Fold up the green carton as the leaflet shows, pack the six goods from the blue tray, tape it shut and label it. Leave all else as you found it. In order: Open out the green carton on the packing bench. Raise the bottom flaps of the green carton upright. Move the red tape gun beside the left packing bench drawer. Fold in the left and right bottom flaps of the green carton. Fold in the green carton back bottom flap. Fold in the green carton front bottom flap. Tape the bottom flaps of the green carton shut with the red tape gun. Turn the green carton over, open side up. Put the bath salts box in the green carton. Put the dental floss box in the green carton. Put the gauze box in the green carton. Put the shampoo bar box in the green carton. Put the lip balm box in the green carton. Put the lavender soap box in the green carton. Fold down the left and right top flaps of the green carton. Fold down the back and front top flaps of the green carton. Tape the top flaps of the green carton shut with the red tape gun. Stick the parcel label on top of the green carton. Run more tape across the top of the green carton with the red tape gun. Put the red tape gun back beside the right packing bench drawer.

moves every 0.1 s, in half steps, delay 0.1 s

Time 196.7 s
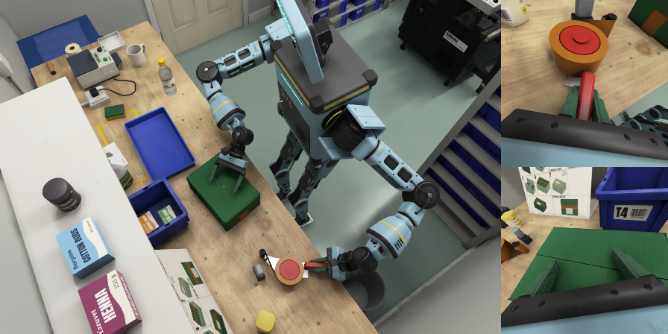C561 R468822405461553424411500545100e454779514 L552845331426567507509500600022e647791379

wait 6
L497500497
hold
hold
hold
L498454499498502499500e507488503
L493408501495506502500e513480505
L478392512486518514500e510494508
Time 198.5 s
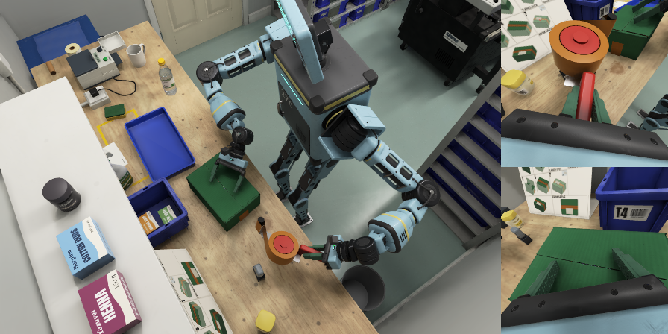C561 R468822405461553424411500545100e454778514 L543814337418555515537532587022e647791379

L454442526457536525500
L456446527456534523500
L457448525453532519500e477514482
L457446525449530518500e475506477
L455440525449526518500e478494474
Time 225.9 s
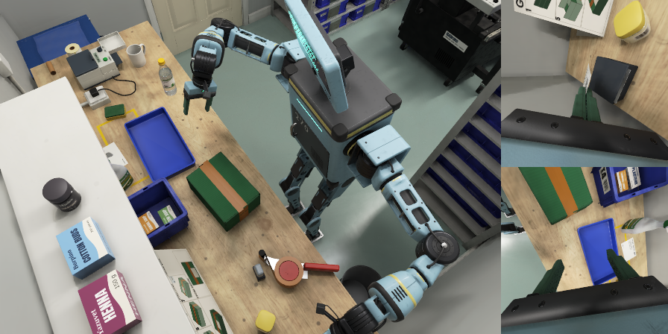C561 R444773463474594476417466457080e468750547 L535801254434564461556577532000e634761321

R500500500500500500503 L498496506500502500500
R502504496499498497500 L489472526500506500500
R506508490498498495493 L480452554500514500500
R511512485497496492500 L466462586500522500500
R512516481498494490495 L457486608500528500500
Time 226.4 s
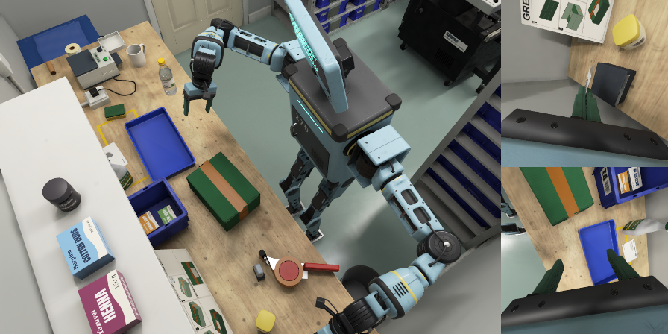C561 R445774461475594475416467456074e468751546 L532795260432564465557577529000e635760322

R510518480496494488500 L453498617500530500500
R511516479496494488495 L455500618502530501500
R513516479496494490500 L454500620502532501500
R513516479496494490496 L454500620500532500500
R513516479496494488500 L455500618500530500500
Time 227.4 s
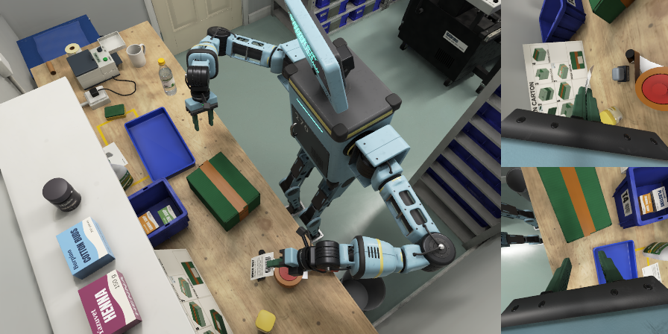C561 R451783451499595468416481449051e465756541 L509793324423564507564577494000e629760319

R513516479496494488500 L458496617500530500500
R512516481496494490495 L460502618501530498500
R512514481496494490500 L460500618500530500500
R513516479496494488496 L460500618500532500500
R513516479496494488500 L460498618502532501500
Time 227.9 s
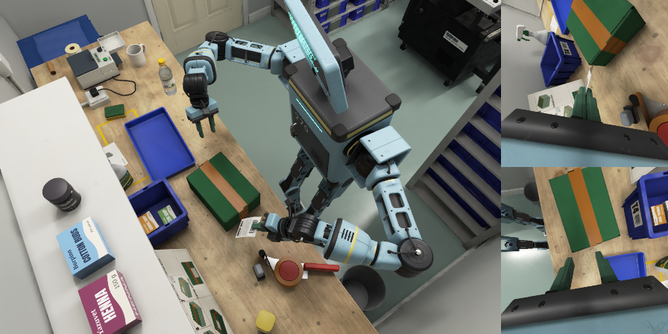C561 R455788445511593464418488444041e463759537 L497793357429565528560576476000e610757315

R510516480496494490495 L460498618502530501500e401488504
R512516481496494490500 L460498618500530500500e396486511
R512516481496494490496 L462498618500530500500e393490518
R512516481496494488500 L462500616500530500500e392496524
R510518480498494488496e495508485 L463498615500530500500e396498532
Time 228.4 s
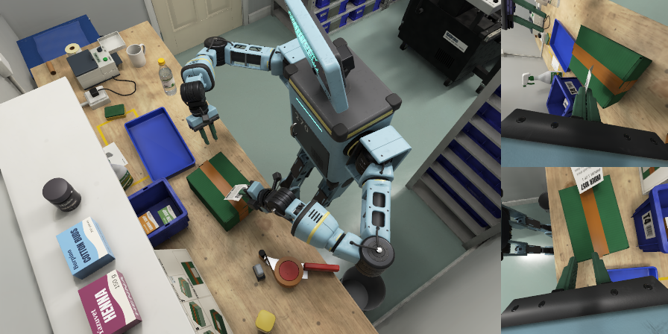C561 R458792440523590462420495440028e462763533 L487792389440565547551576460000e582755317

R510530482497494492500 L467498601502526501500e409498536
R508542486497496492500 L472498582502520501500
R506534492498498495500 L485500546500512500500
L496498514
R503500499
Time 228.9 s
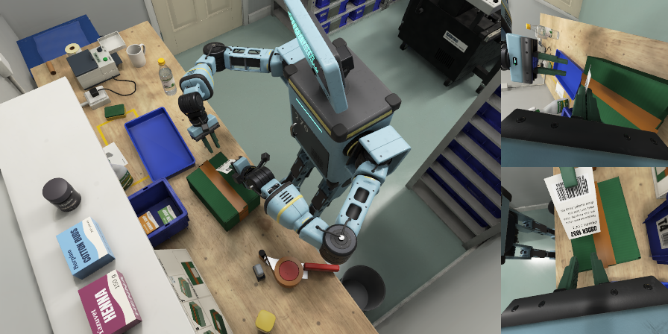C561 R460800436532587461423500437024e461767530 L479792413452565559541576450000e560755325

hold
hold
hold
R499500502 L498502499
hold
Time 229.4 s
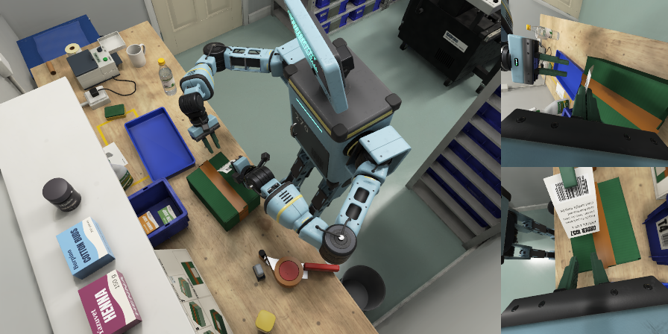C561 R461800435532587461423500437024e461767531 L479792413452565559541576450000e560755325

hold
hold
L497536503
L496572505
R502502496 L498576504
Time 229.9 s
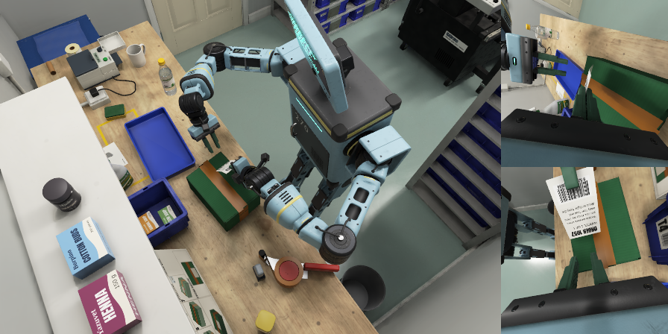C561 R461800436532587461423500437024e462767531 L479795413451565559541576450000e559756325

R505504493 L501558498
R515514485 L505544493
R521524476 L508534492e508512497
R523528471 L508528492e508508497
R523530471 L506526492e508510497
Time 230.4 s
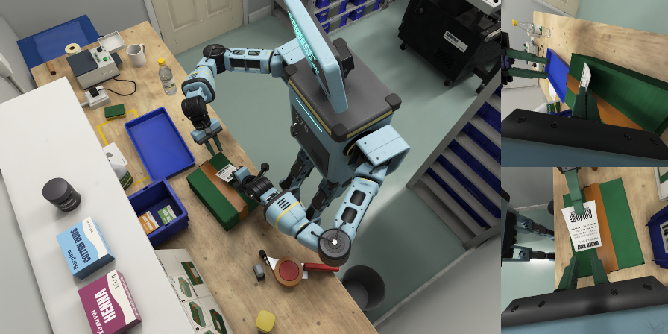C561 R464803432532587461423500436024e461769528 L479810413452564559541576450000e560764325

R526536470 L506526492
R525536471 L506524492
R522536474 L505524493
R516540478 L505524493
R511542485 L504522495
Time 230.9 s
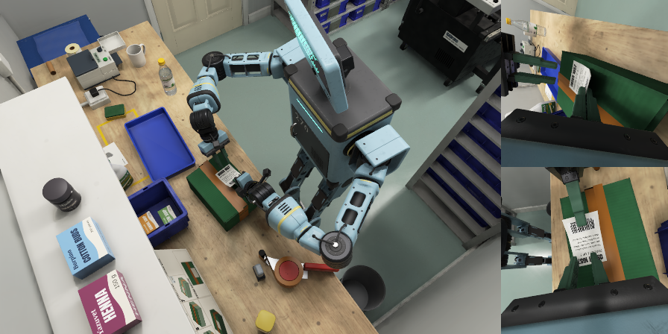C561 R470813424532587461423500436024e461773522 L481817411452564559541576450000e562768324

R508540490 L503516497
R504538495 L503510499
R501536498 L501506498500500500507
R500522500
hold
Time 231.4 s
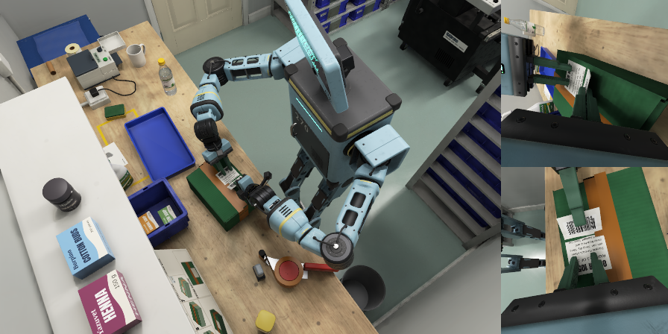C561 R472823422532586461423499436024e461779520 L481820410451564560540577451002e563770324

hold
L499502502498500499506
hold
L503502497
L512490488
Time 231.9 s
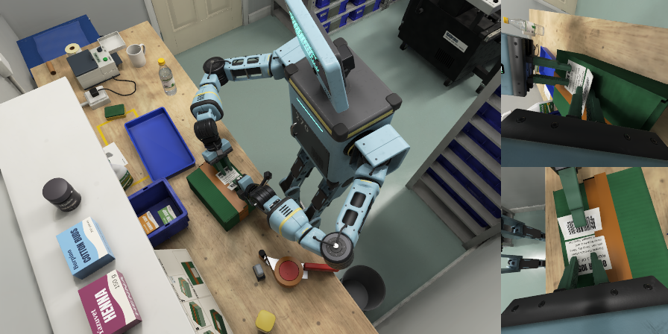C561 R472823422532586461423500436024e461779520 L481821410451564559540577450008e563770324

L522478474
L520468472497502497500
L515470480492502492490
L502478494486500488500
R500516500 L493492506480500485500
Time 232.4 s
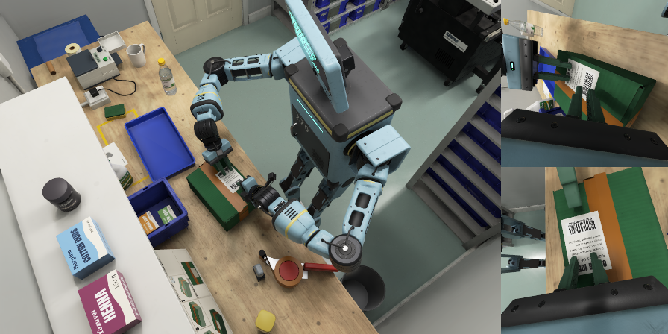C561 R472823422532586461423500436024e461779521 L486815405453567558542574448005e567765321

L489518511486500488500e459480520
L489540511492500492500
L491540505
L494532504
L488516512
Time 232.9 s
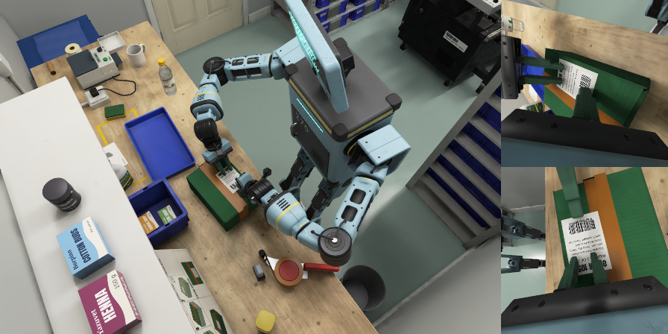C561 R472823422532586461423500436024e461779520 L484820407460577550549564441000e559763325

L479506524
L471508533
L470508535
L471506533
R500508500e498494499 L474500530
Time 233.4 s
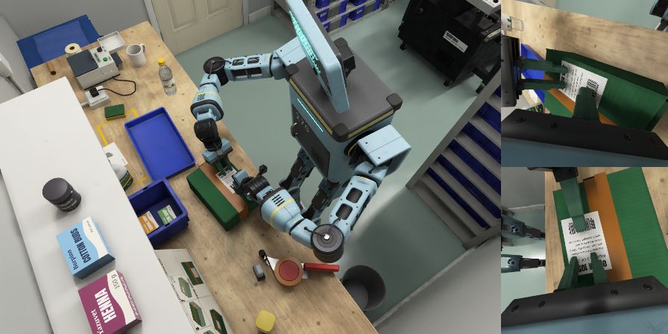C561 R472823422532586461423499436024e461779521 L480822412459577549548564440000e553764329

R496470505 L484466517
R494432510 L498430499e506458496
R495436507 L506440492
R501478503 L506480496
hold
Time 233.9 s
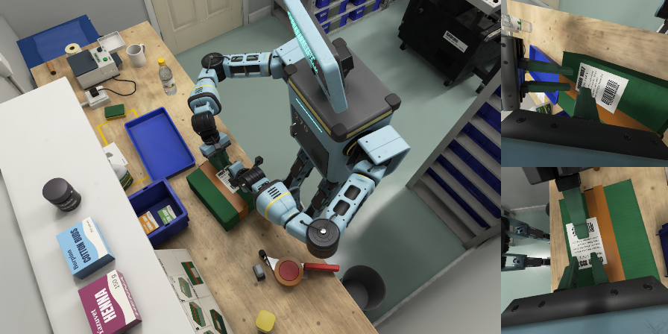C561 R471812423531587461423499436024e460773522 L477811415459577549548564440000e551758331

hold
hold
L502500501
L504500502
R503502499
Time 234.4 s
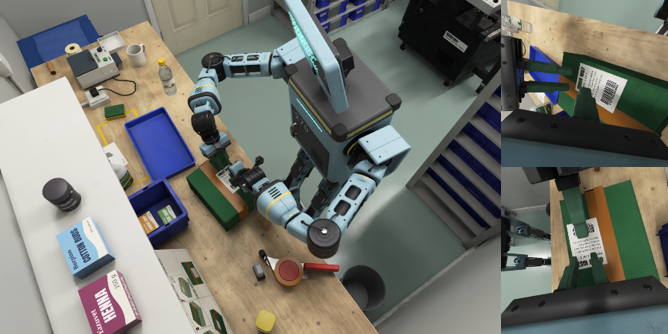C561 R471812423532587461423500436024e460773521 L477811415459577550548564440000e551758331

hold
hold
hold
R471480549504508510512 L532496464500488494514
R441458595508514523523 L562490428500474489521
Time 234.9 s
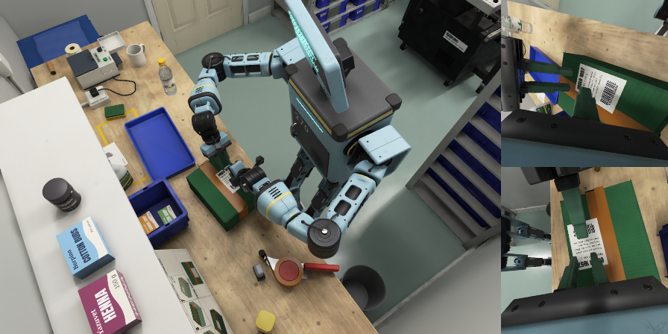C561 R471812424531587461423499437024e460773521 L478811415459577549549564441000e551758331

R432446612510514528500 L576486417500470489500
R433448613510514528514e526456589 L578490418499470487512e596482456
R429448613510514528500e531458587 L575490414499470487500e598480463
R429448613510514528511e536466580 L574488416499470487510e604486470
R432448612510514528500e539474573 L576490417500470485500e608494476
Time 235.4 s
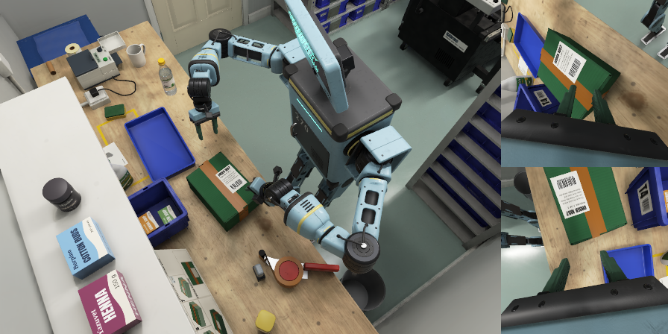C561 R451798455502594467417483448065e466762545 L498808391455582537570557458038e576754319

R430444612510514528511e541476567 L576488417501470487511e611498483
R432446612511514526500e542482561 L577490415501470487500e614502491
R435448605509514525500 L572490422499472487500
R460466566506510518500 L543492453499482491500
L514498482
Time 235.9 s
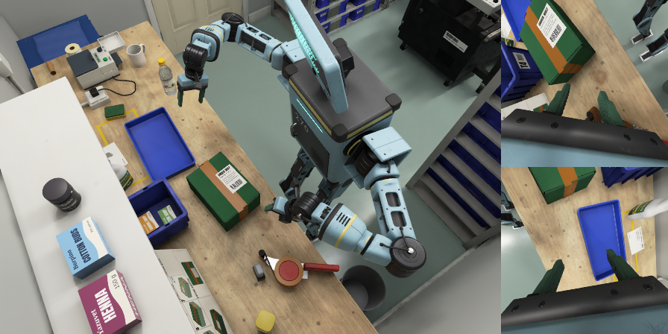C561 R434783484475594476417466456080e478757563 L518804370456586525585549479052e606754315

R496502500 L500502496
hold
hold
hold
B499498500
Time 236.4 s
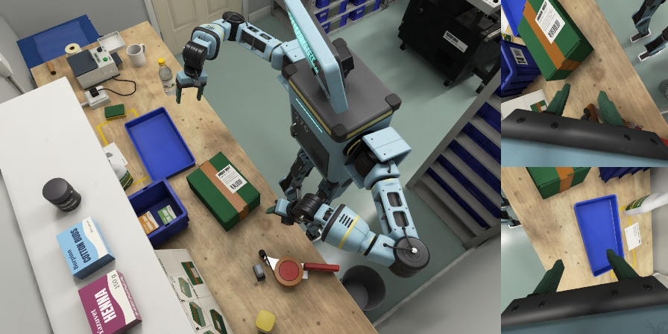C561 R433783485474594477417466457080e479757564 L518804369457587525585548480052e608754315

B497492500
B495485500
B492478500
B490472500
B489469500
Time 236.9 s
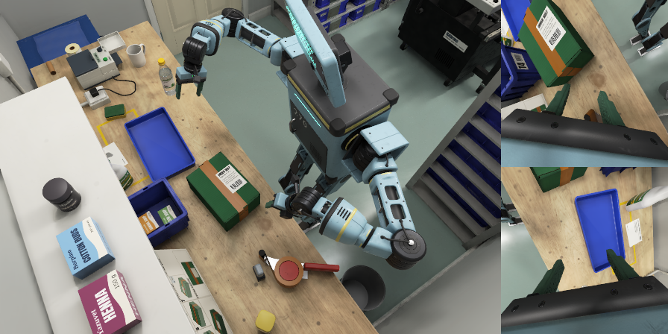C561 R432783492474594477417466457080e478757570 L517804376457587525585548480052e607754321

B489469500
B489472500
B491477500
B494484500
B497491500
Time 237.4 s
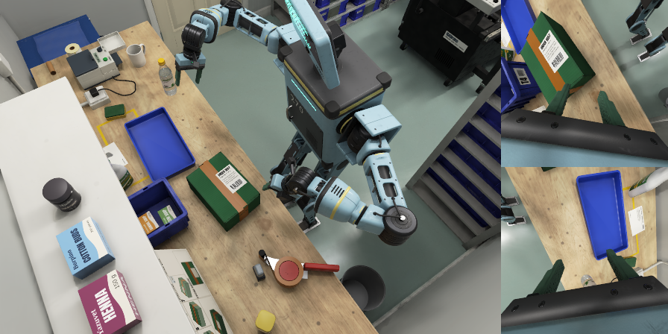C561 R430783509474594476417466457080e476757587 L515804393457587525585548480052e605754338

L500502496
R500500496
hold
hold
hold
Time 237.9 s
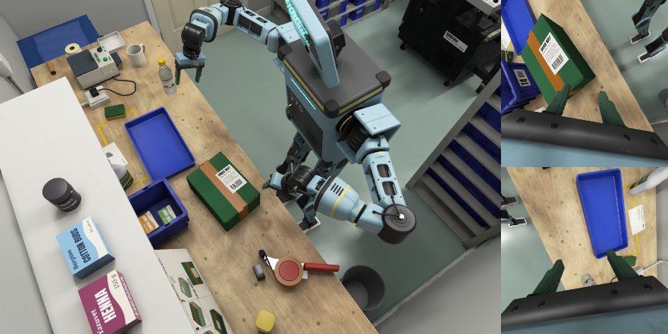C561 R430783510474594477417466457080e475757589 L515804394457587525585548480052e605754340

hold
hold
hold
R513512447492508492500 L525504465513476499500
R525526393482516486500 L549508429525452497500
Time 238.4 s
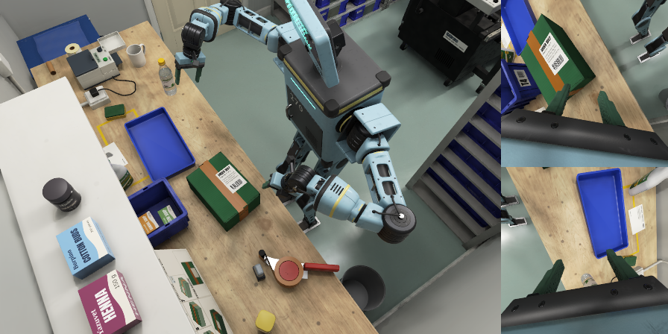C561 R430783509474594476416466458080e475757589 L515804394456586525586548482052e605754340

R531530368479518483500 L560510412530442495500
R530526370479518483500 L560510412530442495500
R529528373479518483500e460512425 L559510416530444495500
R528530375478518484500e465512423 L556510417529444497500
R529528373478518484500e468518420 L558510414529442497500e581522551
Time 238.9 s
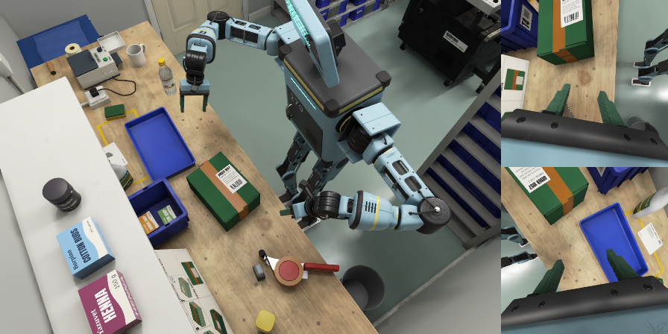C561 R438791474484591462406474479080e463760570 L531807370446581523581542542052e636761349

R530530372479518483500e473526415 L560512412530442495500e568522550
R527528373479520483500e478528413 L560510414530444495500e557516545
R527526373476520484500e484530413 L560512414530444495500e548512542
R527528373476518484500e489532411 L560512414530444495500
R526530374478518484500 L557514415529444497500
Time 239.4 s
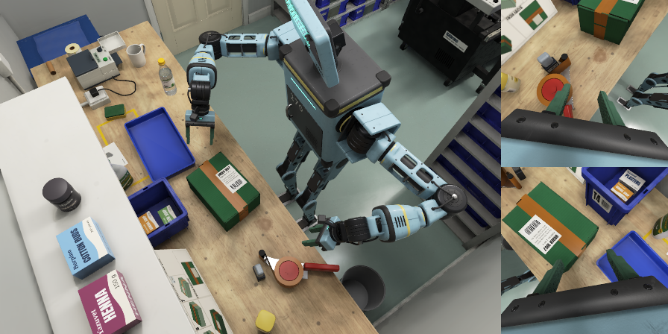C561 R446799439490584447401488501080e456766546 L548810347439578514545519587052e654766362

R524540386480516485500 L550530421527448498500
R518556404483514489500 L538552434523456497500
R509574441490510494500 L516578461514474497500
R502580479494504498500 L496590488e486506486
R496554498 L494560500498498499500
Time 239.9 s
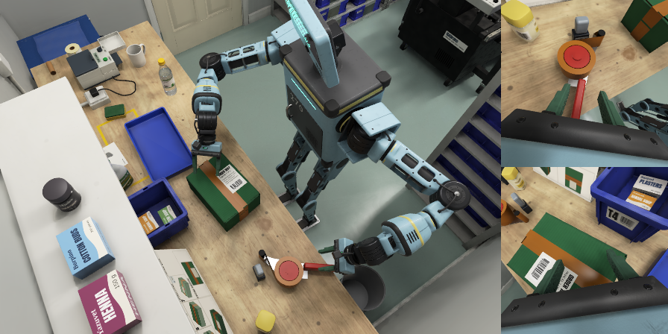C561 R452814414492577437401500514080e457778526 L557824330437578507510499599052e658766366

R497518503 L497520501
hold
hold
hold
hold
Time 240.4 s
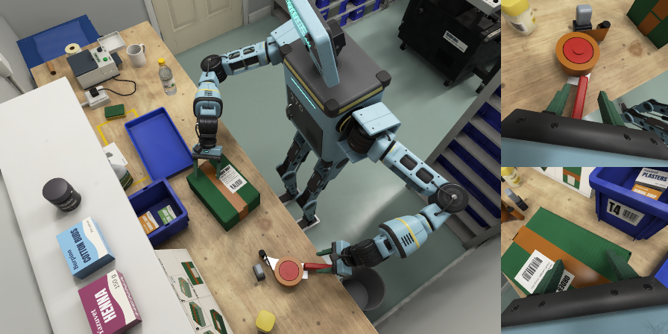C561 R451819415491577436401500514080e458782527 L557829330437578506510500600052e656767365

R497500501 L498498499
L496498498
hold
hold
hold
L487532499
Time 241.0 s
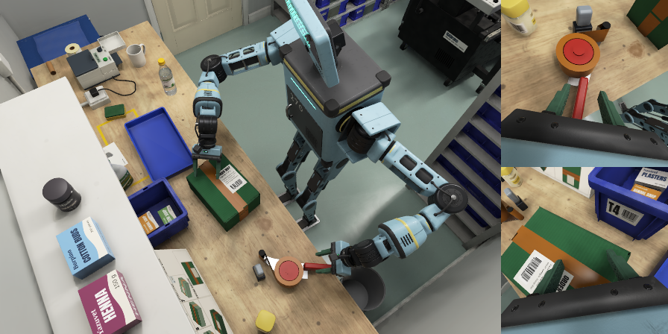C561 R451819415491577436401500514080e458782527 L556829330437578506510500600052e656767364

R500502500 L477564497500498500500
R500512500 L477568497
R502520505 L486554498
R504528510 L494540498
R504530510 L500528500
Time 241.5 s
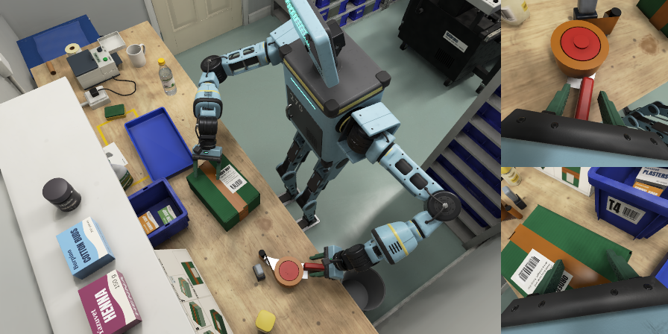C561 R451821415491577436401500514080e459783528 L552842330437578506509500600052e649767358

R504524506 L500514500
L500506500
hold
L498498499500498500460
L498496499500500500460
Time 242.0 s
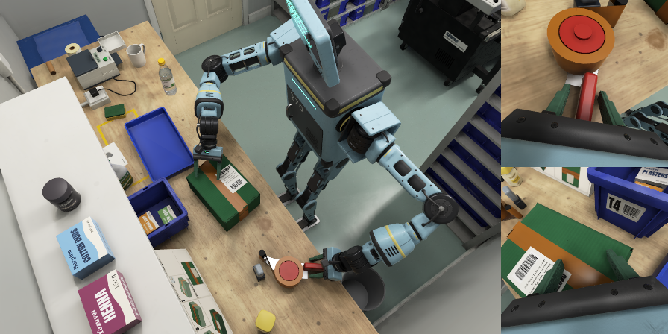C561 R451823416491575434401500514080e459784529 L552846330437578505509500600052e647766357

L498498499500500500460
L498498499500500500466
hold
hold
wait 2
L497454501499502502500
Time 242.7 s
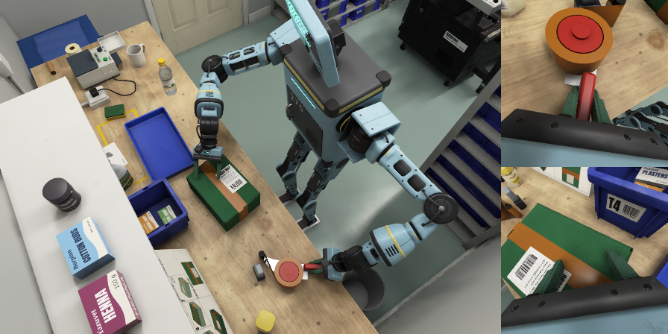C561 R451823416491575434401500514080e459785529 L552846330438578505509500600022e647766357

L492410503497504503500
L476386510486516512500
L464386520477530519500
L453394524470538524500e509514510
Re499498497 L450406527470542526500
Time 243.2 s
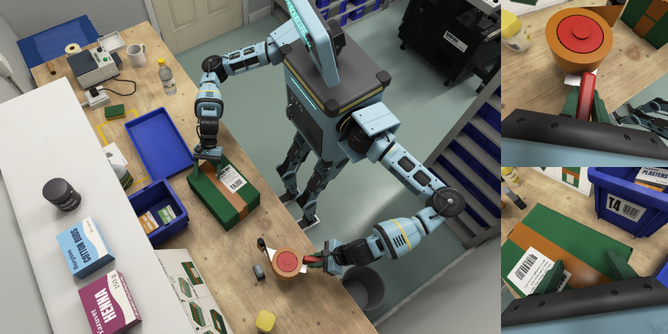C561 R451823416491575434401500514080e459785529 L548825332434575507521510597022e652766361

L450414527468542526500
L448418526464542524500
L449430529461540521500
L450434527459538520500
L452442528458536517500
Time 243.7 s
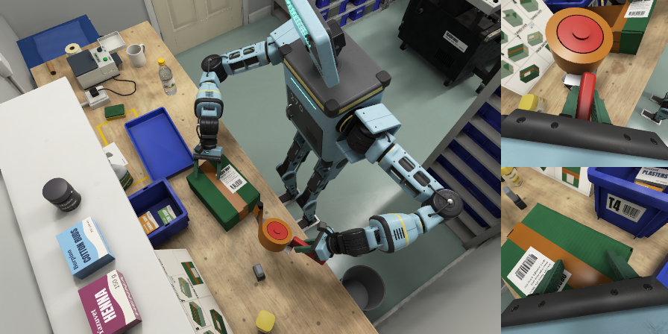C561 R451822416491575434401500514080e459784529 L534803339424564513551546572022e649767358

L452448526455534514500
L452452526453532513500
L451450525453530513500
L451450525452528510500
L453450524449524509500
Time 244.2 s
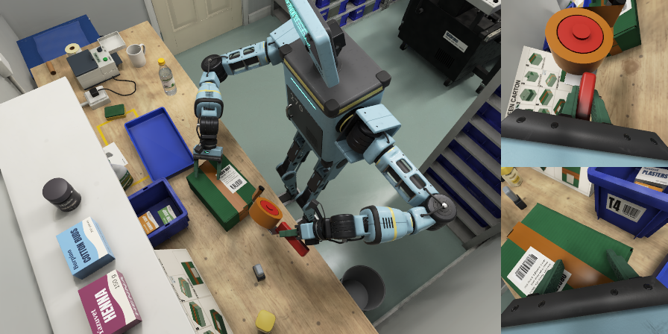C561 R451822416491575434401500514080e459784529 L520787347421561510561576520022e638763351

L454450522448520506500
L454448522446518506500
L451446523446516506500
L451446523446514504500
L450448527445514501500
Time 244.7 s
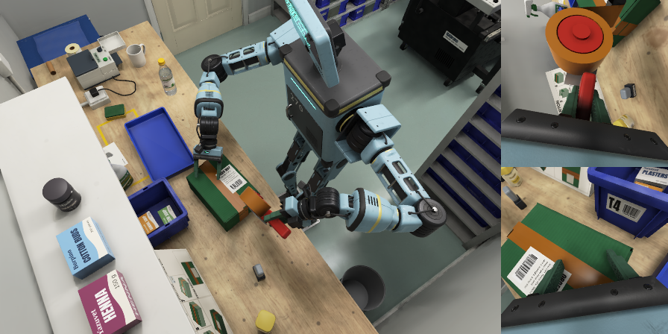C561 R451822416491575434401500514080e459784529 L508775353420559494558576472022e628758346

L447454534446514499500e429454483
L444464552451512493500e408442488
L440474566454508485500e386438492
L440490577463506480500e370436504
L443498580470502479500e365430522
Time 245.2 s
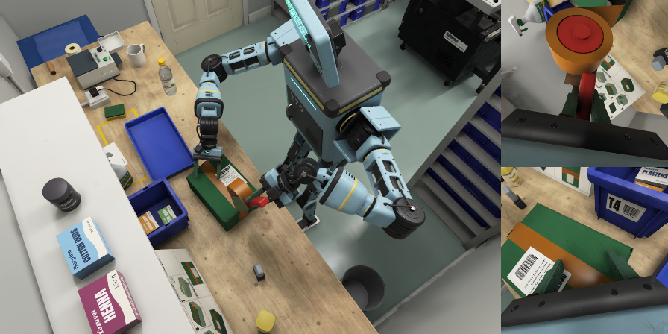C561 R451822416491575434401500514080e459784529 L494764364422557473557547432022e603744341

L446502582471500477500
L446502582471500475500
L445502581471502475500
L447508580472502478500
L459528563477500482500e404472570
